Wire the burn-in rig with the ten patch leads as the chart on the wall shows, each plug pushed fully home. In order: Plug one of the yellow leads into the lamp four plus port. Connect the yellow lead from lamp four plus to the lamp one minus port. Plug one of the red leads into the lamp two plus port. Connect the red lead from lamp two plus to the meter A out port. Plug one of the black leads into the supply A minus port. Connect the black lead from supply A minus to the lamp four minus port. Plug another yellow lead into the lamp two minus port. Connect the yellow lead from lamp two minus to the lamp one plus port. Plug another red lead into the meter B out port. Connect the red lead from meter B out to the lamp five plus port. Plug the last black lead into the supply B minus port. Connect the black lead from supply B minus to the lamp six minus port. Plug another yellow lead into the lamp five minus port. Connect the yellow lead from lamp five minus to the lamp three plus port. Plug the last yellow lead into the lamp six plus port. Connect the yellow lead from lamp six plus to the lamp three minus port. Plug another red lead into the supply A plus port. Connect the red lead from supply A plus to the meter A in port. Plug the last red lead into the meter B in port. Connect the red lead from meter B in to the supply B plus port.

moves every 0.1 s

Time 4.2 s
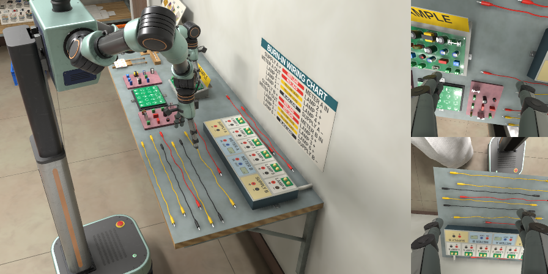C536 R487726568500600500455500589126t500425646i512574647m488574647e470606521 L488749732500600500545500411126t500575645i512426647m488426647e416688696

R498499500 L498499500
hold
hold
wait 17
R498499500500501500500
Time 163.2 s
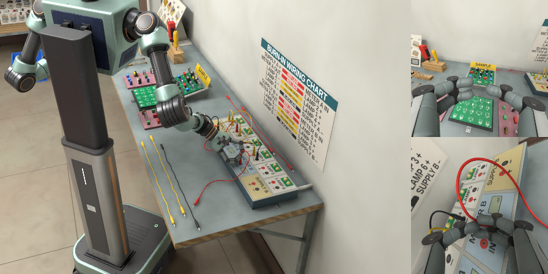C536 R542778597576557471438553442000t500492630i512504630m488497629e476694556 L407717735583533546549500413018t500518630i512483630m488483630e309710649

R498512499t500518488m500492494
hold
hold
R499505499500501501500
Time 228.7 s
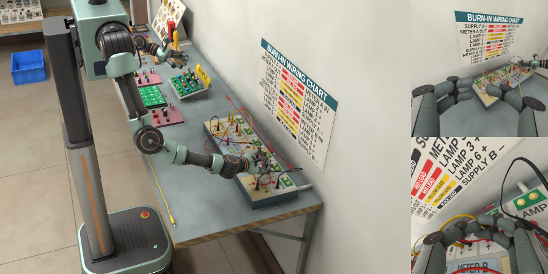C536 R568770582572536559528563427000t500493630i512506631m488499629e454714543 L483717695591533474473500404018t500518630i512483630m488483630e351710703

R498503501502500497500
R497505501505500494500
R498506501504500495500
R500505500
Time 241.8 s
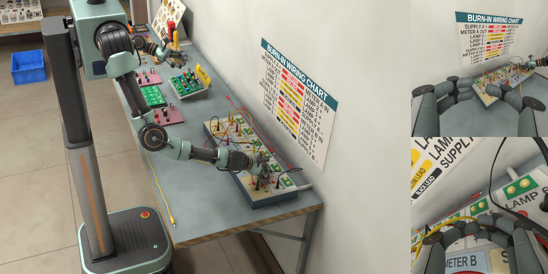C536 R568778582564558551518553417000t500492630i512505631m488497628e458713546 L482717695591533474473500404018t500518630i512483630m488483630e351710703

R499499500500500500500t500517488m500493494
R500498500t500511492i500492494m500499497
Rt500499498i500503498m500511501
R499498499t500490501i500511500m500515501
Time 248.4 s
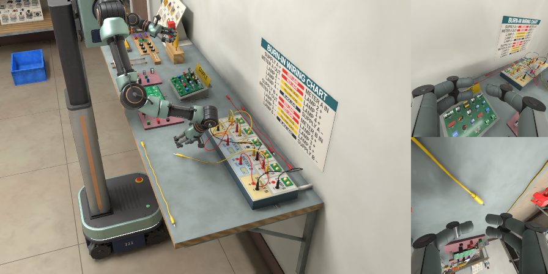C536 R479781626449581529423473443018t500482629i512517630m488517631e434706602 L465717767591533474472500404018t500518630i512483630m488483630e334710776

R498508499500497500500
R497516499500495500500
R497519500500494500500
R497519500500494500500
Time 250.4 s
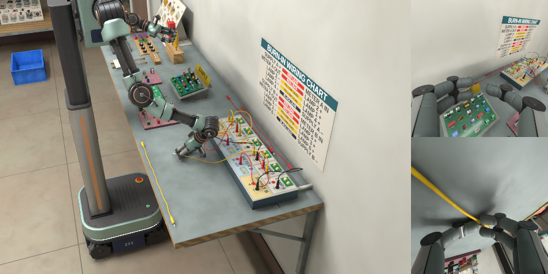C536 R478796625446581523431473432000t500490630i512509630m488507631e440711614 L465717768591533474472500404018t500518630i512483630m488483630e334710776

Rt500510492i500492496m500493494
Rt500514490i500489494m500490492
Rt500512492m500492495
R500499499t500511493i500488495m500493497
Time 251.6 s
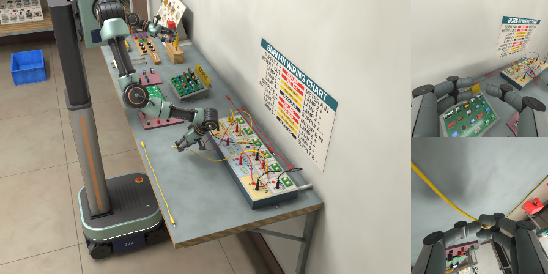C536 R477786624446581522431473433000t500494629i512507630m488501629e436709607 L465717767591533474472500404018t500518630i512483630m488483630e334710776

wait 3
R499499501
hold
R499499501
hold
hold
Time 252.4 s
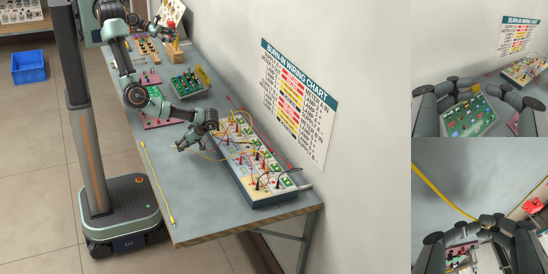C536 R477786625445581522432472433000t500494629i512507630m488501629e436709608 L466717767591533474472500404018t500518630i512483630m488483630e334710776

R499486500
R501472500500499499500
R507462505504495496500
R515459514508490492500t500508495i500492496m500496498
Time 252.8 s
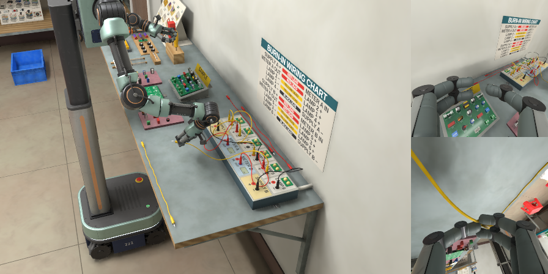C536 R478779625446581522432474432000t500494629i512507630m488501629e434706602 L466717767591533474472500404018t500518630i512483630m488483630e334710776

R526465525513485487500t500510494i500490495m500495497
R534473532516480483500t500511492i500489494m500494496
R539479535518479480500t500512491i500488493m500492495
R541480534518479478500t500514489i500486492m500491494
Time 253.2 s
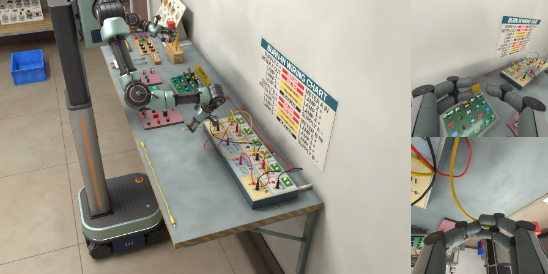C536 R490766636458587526448501415000t500494629i512507630m488500629e439705603 L465717767591533474472500404018t500518630i512483630m488483630e334710776

R544480530519481476500
R544481525518483474500t500511492i500488494m500494496
R544481519518487472500t500509494i500490496m500497498
R543483513517491471500t500510493i500489495m500495497
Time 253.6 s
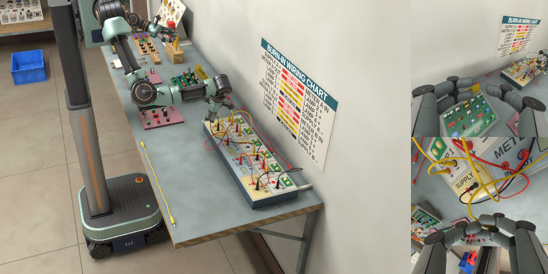C536 R509758648480589541479537409000t500494629i512507630m488499628e444704605 L466717767591533474472500404018t500518630i512483630m488483630e334710776

R544484507517495469500t500512492i500488494m500494496
R542487501517499469500t500514490i500486493m500492495
R539491494515503468500t500515488i500485491m500491493
R536495489513508468500m500491494
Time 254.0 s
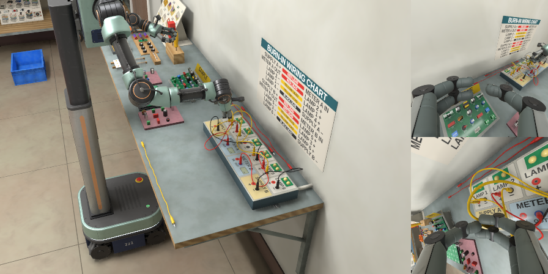C536 R531752650519576562510561422000t500495629i512507631m488499629e442700598 L466717767591533474472500404018t500518630i512483630m488483630e334710776

R533500483512513468500t500515488
R530505479510517470500
R525513475507521473500
R520520473505523476500
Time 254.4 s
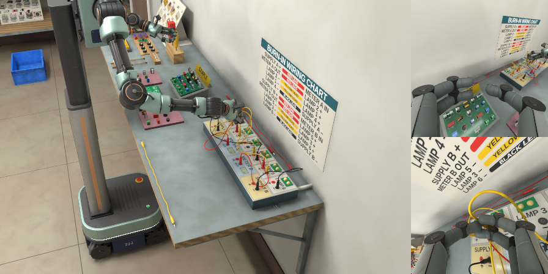C536 R545753643560550562522565427000t500495629i512507631m488499629e434701596 L465717767591533474472500404018t500518630i512483630m488483630e334710776

R512529475503521483500
R506535481501518489500
R501533491500511494500
R498528497t500514489i500485492
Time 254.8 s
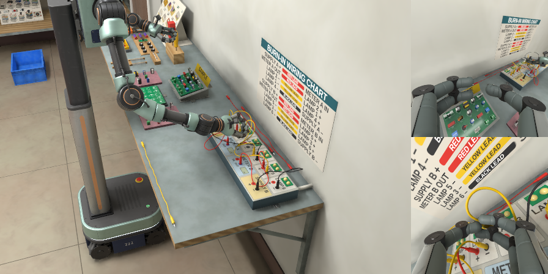C536 R549765634581536546515563424000t500495629i512507631m488499629e431709605 L465717767591533474472500404018t500518630i512483630m488483630e334710776

R498516500t500511492i500488494m500495496
Rt500508495i500491496m500497498
Rt500507495i500492496m500498498
hold
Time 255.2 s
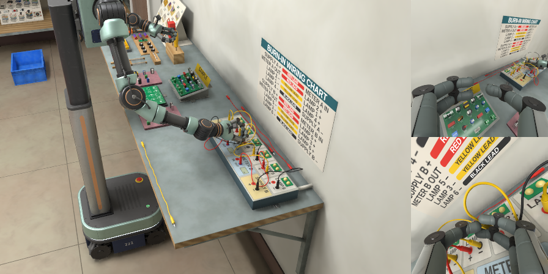C536 R549770634582535546515563424000t500494630i512507631m488500629e432710608 L466717767591533474472500404018t500518630i512483630m488483630e334710776

Rm500497498
hold
R499500501
R499502502500500498500
R499504502500500496500
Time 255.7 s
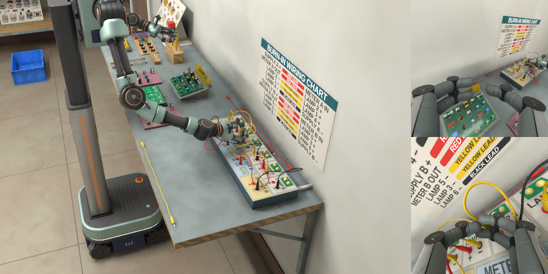C536 R549770635582535546516563424000t500494630i512507631m488500629e432711608 L466717767591533474472500404018t500518630i512483630m488483630e334710776

R499506501
R498506501
R498506500
R499506500
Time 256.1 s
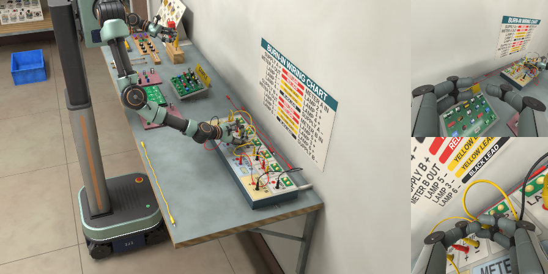C536 R549773635583533546517562424000t500494630i512507631m488500629e433712611 L466717767591533474472500404018t500518630i512483630m488483630e334710776

R499506500
R499504500
R498503500t500508494i500491495
Rt500510493i500490495m500495497
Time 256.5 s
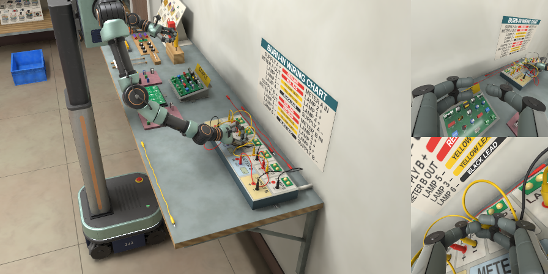C536 R549775635583532546518562424000t500494630i512507631m488500629e434712612 L465717767591533474472500404018t500518630i512483630m488483630e334710776

R499502499t500512492i500488494m500494496
Rt500513490i500487493m500492495
Rt500514489i500486492m500492494
Rt500516487i500485490m500491493
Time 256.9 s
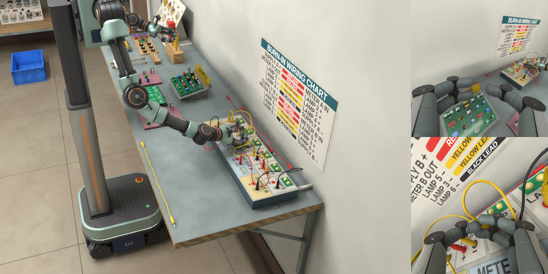C536 R549775635583532546518562424000t500494630i512506631m488499629e435712612 L465717767591533474472500404018t500518630i512483630m488483630e334710776

R498502499499499502500
R498502499497499507500
R498503499494500511500i500485491
R498503499493501513500
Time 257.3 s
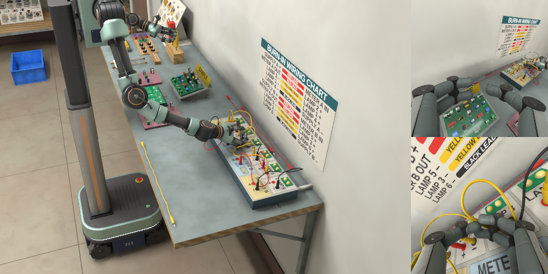C536 R549776635579543544512560421000t500494630i512506631m488499629e434711611 L465717767591533474472500404018t500518630i512483630m488483630e334710776

R498502498493500513500
R498501497493500513500
R498503497494500510500
R498507496
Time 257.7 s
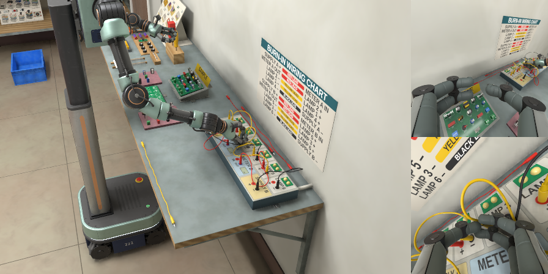C536 R549776635571558540503554416000t500494630i512506631m488498629e435710609 L465717767591533474472500404018t500518630i512483630m488483630e334710776

R497510496
R496513496
R496514496
R497515496
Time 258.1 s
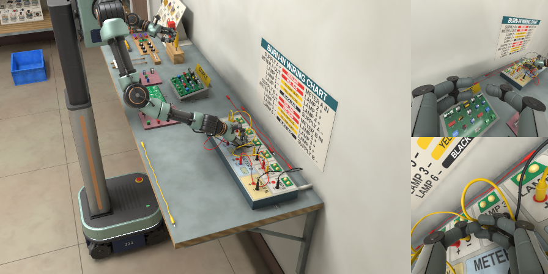C536 R549778634571557540504554416000t500494630i512506630m488498629e436710610 L465717768591533474472500404018t500518630i512483630m488483630e334710776

R497512497
hold
hold
R497505499500500501500
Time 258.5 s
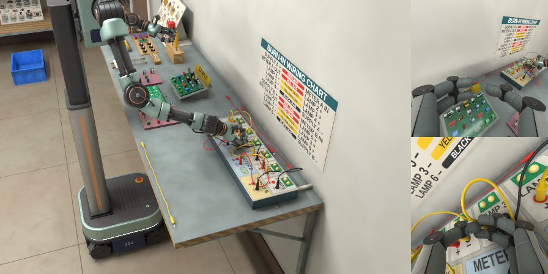C536 R549778634572557540504554416000t500493630i512505630m488498628e436710610 L465717768591533474472500404018t500518630i512483630m488483630e334710776

R498499500500500500500t500517488m500493494
R498498500t500510492i500492495m500499497
Rt500498497i500503498m500510500
Rt500489500i500510500m500512501
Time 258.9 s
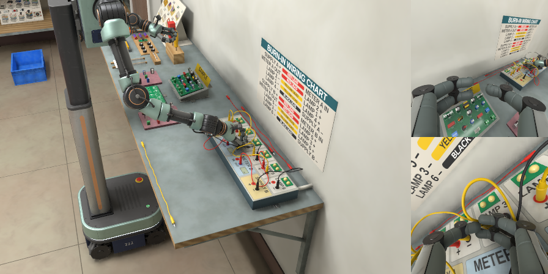C536 R549778634572557540504554416000t500492628i512507630m488502628e435710609 L466717767591533474472500404018t500518630i512483630m488483630e334710776

Rt500487501i500511500m500516502
Rt500489502i500511501
Rt500496500i500505500m500508501
Ri500501501m500504501
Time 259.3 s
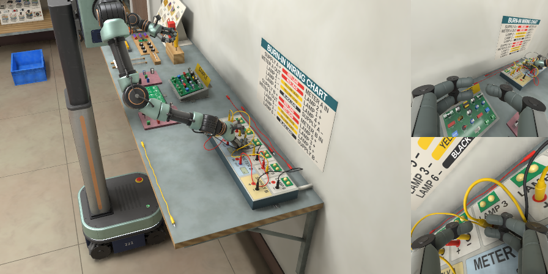C536 R549778634571557540504554416018t500481630i512518630m488515630e435710609 L465717767591533474472500404018t500518630i512483630m488483630e334710776

Ri500499500m500503501
Rm500503501
R498499499
hold
R497499499
R496497498m500502501
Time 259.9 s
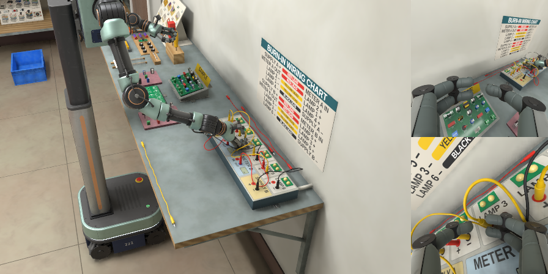C536 R549778634571557540504554416018t500481629i512517631m488517630e435710609 L465717767591533474472500404018t500518630i512483630m488483630e334710776

R494494497
R488485495
R482475495499500500500m500500499
R476469500496498502500m500499499
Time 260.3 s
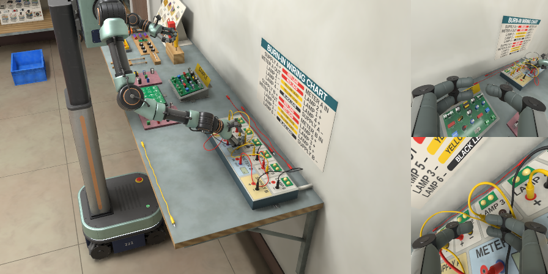C536 R544772632571558539503553416019t500481629i512517631m488518631e429707602 L466717767591533474472500404018t500518630i512483630m488483630e334710776

R473468506492496504500
R471471509486493507500m500499500
R469478508477489512500
R467487503470486516500
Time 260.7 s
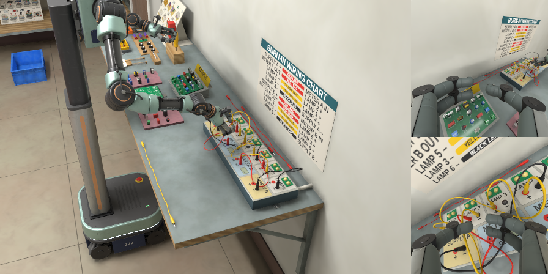C536 R532761635561572533508536407019t500481629i512517631m488517630e425698590 L465717767591533474472500404018t500518630i512483630m488483630e334710776

R466494495468484518500
R463500488469482519500
R459505482470480520500
R455509476471478520500
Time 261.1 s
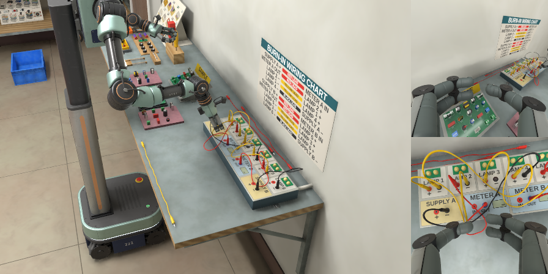C536 R516762630534594507528497404018t500481629i512517631m488517630e427697589 L466717767591533474472500404018t500518630i512483630m488483630e334710776

R453512471473476519500
R452514467476475518500
R451516463477475516500
R453516461480476513500
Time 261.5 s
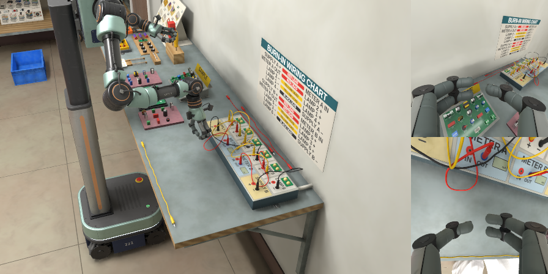C536 R496767616513597479562476425018t500481629i512517631m488517630e421697589 L466717767591533474472500404018t500518630i512483630m488483630e334710776

R453517460481476511500
R455516460483477509500
R456516460484477508500
R457516460484477507500
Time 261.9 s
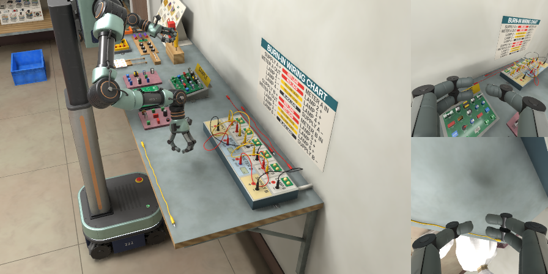C536 R480773601510592461584471454018t500481629i512517631m488517630e410690583 L465717767591533474472500404018t500518630i512483630m488483630e334710776

R459516461484478505500
R463514464487481504500
R469511470490486503500
R479507478493491501500
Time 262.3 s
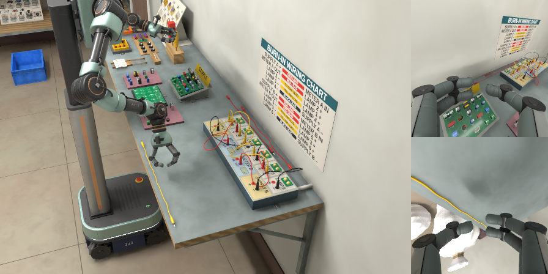C536 R462780583518582446595472489018t500481629i512517631m488517630e399684580 L465717767591533474472500404018t500518630i512483630m488483630e334710776

R490503490
R497501498499499500500
R500500501
hold
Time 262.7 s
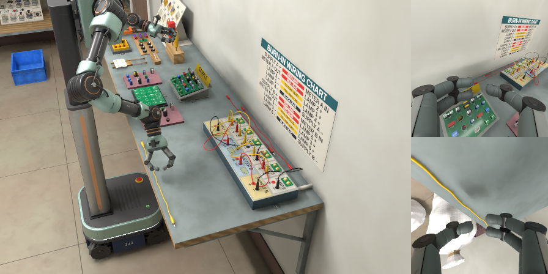C536 R459781581520581445596472494018t500481629i512517631m488517630e397683580 L465717767591533474472500404018t500518630i512483630m488483630e334710776

hold
hold
B499494500
B497482500
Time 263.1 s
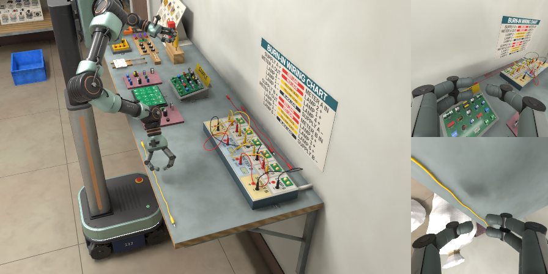C536 R460781580520581444596472493018t500481629i512517631m488517630e397683579 L465717767591533474472500404018t500518630i512483630m488483630e334710776

B495467500
B494454501
B493444501
B491439500
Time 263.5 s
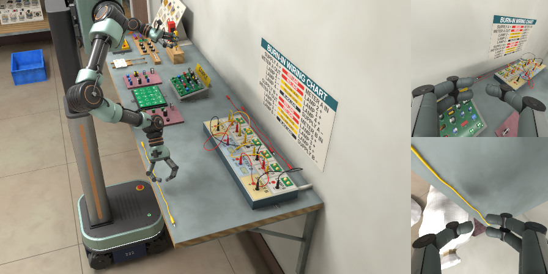C536 R464782560520581445596472494018t500481629i512517631m488517630e401683562 L469717746591533474473500404018t500518630i512483630m488483630e338711758

B491437500
B491439501
B493446501
B494455500
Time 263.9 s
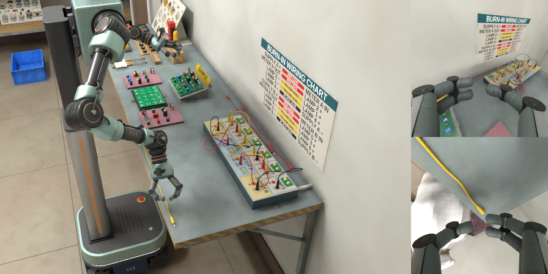C536 R469782535520581445596472494018t500481629i512517631m488517630e406683537 L474717721591533474473500404018t500518630i512483630m488483630e342710733

B495466500
B497479500
hold
hold
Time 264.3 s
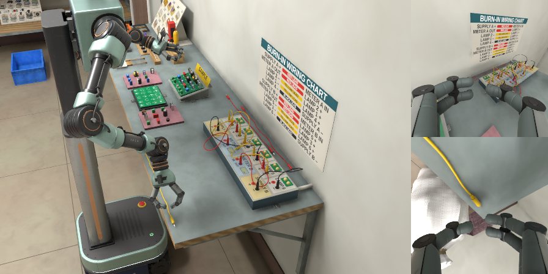C536 R470782527520581445596472493018t500481629i512517631m488517630e408683527 L476717714591533474473500404018t500518630i512483630m488483630e344710725

hold
hold
hold
hold
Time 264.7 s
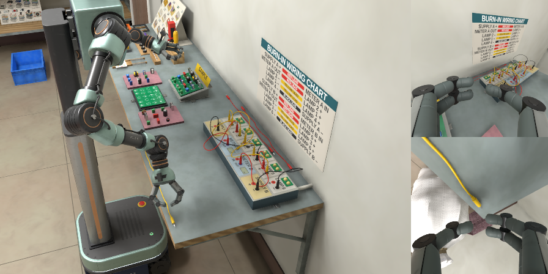C536 R470781529520581445596472494018t500481629i512517631m488517630e408683528 L475717716591533474473500404018t500518630i512483630m488483630e344710724

hold
hold
hold
hold
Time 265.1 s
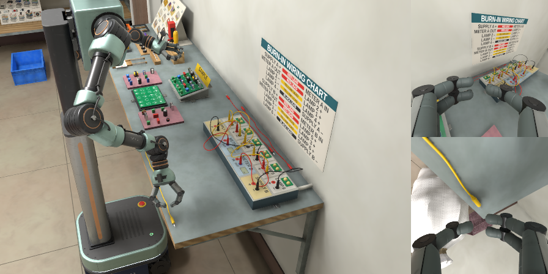C536 R470781529520581445596472494018t500481629i512517631m488517630e408683528 L475717715591533474473500404018t500518630i512483630m488483630e344710724

R500507500
R501516498
R501520498
R501519499
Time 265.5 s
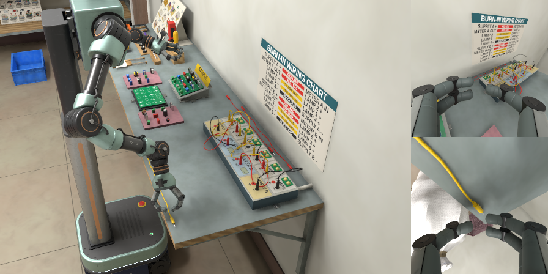C536 R471787528520581445596472493018t500481629i512517631m488517630e405689532 L475717715591533474473500404018t500518630i512483630m488483630e344710724

R501519499
R501518499
R501515499
R500511500
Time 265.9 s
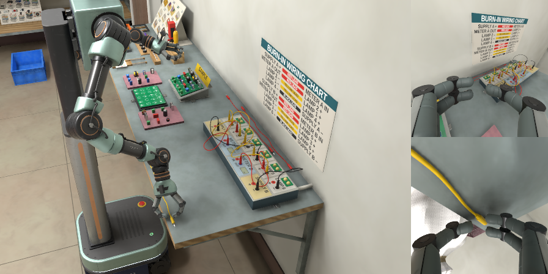C536 R471795527520581445596472494018t500481629i512517631m488517630e403695538 L475717715591533474473500404018t500518630i512483630m488483630e344710724

R499508500
R499505501
Rt500500501
R501502501500500500500t500499502
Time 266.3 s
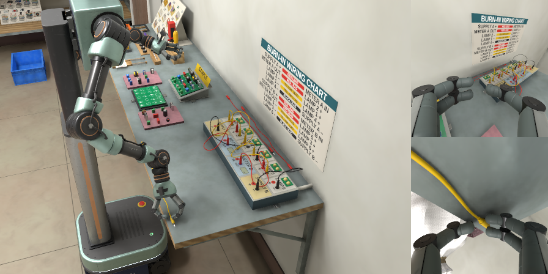C536 R471796527520581444596472494016t500483628i512517631m488517630e403697540 L475717715591533474473500404018t500518630i512483630m488483630e344710724

Rt500503502i500495500m500495500
hold
Ri500495500m500495500
Rt500502501i500495500m500495500
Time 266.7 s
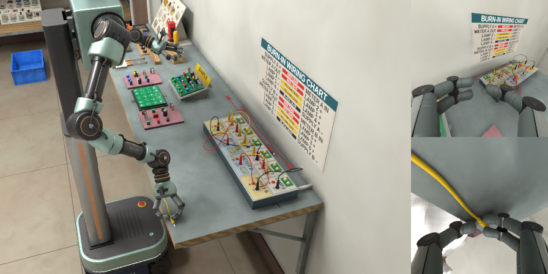C536 R471796528520581444596472494009t500487629i512514630m488512630e403697540 L475717715591533474473500404018t500518630i512483630m488483630e344710724

Rt500502501i500495500m500495500
Rt500503501i500495500m500495500
Rt500503500i500495500m500495500
Rt500504500i500495500m500496500
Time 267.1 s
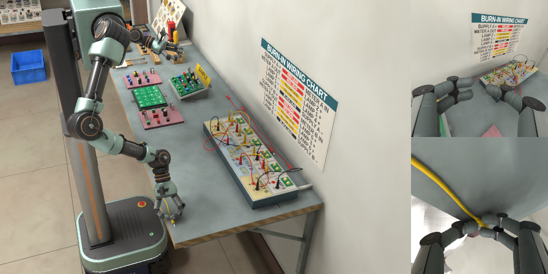C536 R471796527520581444596472494003t500489629i512511630m488507631e403697540 L475717715591533474473500404018t500518630i512483630m488483630e344710724

Rt500504500
R498502500t500502498i500498499m500498499
Rt500507494i500493496m500494496
Rt500512490i500488493m500490493
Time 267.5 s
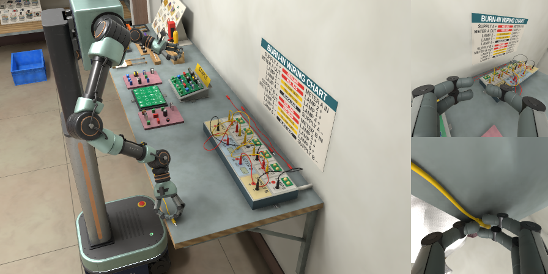C536 R471796527520581444596472494000t500491629i512512630m488503630e403697540 L475717715591533474473500404018t500518630i512483630m488483630e344710724

R499499500t500513490i500486492m500490493
R499493500t500511492i500487494
R499485500t500510494i500489496m500493497
R499479500t500507496i500492498m500496499
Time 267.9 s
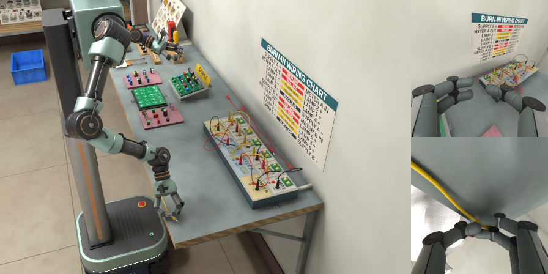C536 R471793527520581444596472494000t500494627i512508629m488500628e403695538 L475717715591533474473500404018t500518630i512483630m488483630e344710724

R499478500t500504498i500495499m500498500
R500480500t500505497i500495498
R500486501i500494498
R500493501
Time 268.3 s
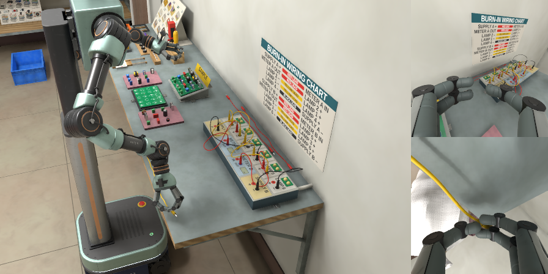C536 R471786528520581444596472494000t500494628i512508630m488500629e406688531 L475717715591533474473500404018t500518630i512483630m488483630e344710724

hold
R500499500
hold
R499493502
R499481506
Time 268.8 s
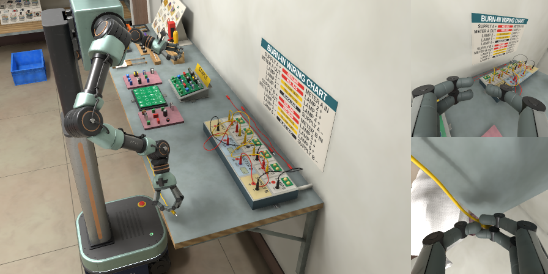C536 R471785528520581444596472494000t500493628i512508630m488500629e406687531 L475717715591533474473500404018t500518630i512483630m488483630e344710724

R501472515499497501500
R505469526497493503500
R512473533493486506500t500508495i500493496m500495497
R522479534489478509500t500507496i500494497m500496498
